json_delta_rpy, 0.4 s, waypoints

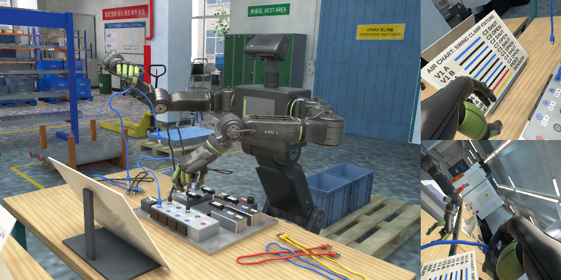R 615 -133 478, 33 57 -75, 1 79 61, 0, tips 18 36 107, 19 52 109, 7 45 63, -10 43 56, -22 42 51. L 602 158 217, -11 -19 -98, -87 50 0, 34, tips 15 -22 124, 24 -72 125, 6 -72 125, -10 -40 66, -21 -39 60. Base. Camera 1321 975 612, -68 -70 -23, -72 69 3

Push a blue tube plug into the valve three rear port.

{"right": {"position": {"x": 3.9, "y": 70.4, "z": -0.5}, "rotation": {"roll": -0.6, "pitch": -0.4, "yaw": 1.3}, "thumb": {"thumb_x": -0.2, "thumb_y": 7.7, "thumb_z": -3.8}, "index": {"index_x": 1.0, "index_y": -7.4, "index_z": -4.5}, "middle": {"middle_x": 0.0, "middle_y": 0.0, "middle_z": -0.1}, "ring": {"ring_x": -0.1, "ring_y": 0.2, "ring_z": -0.3}, "little": {"little_x": 0.5, "little_y": -0.2, "little_z": 0.5}}, "left": {"position": {"x": 26.5, "y": -56.9, "z": -24.9}, "rotation": {"roll": -0.1, "pitch": -0.7, "yaw": 3.8}, "thumb": {"thumb_x": 0.2, "thumb_y": -0.6, "thumb_z": 0.0}, "index": {"index_x": 0.0, "index_y": -0.1, "index_z": 0.0}, "middle": {"middle_x": 0.0, "middle_y": -0.1, "middle_z": 0.0}, "ring": {"ring_x": 0.0, "ring_y": -0.1, "ring_z": -0.5}, "little": {"little_x": 0.3, "little_y": 0.1, "little_z": 0.1}}, "base": {"forward": 0.0, "left": 0.1, "turn_left": 0.0}}
